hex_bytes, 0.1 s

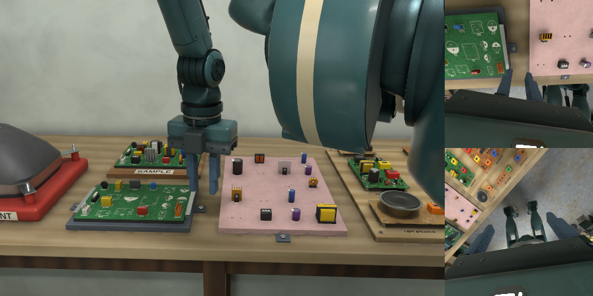R 474 0 446, 0 100 0, 83 0 -55, 110. L -34 306 605, 0 100 0, 95 0 -33, 27. Base. Camera 372, 0 36 93, 100 0 0

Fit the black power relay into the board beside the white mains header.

8008008008008008000008538B28038007FFA26C0F800800800
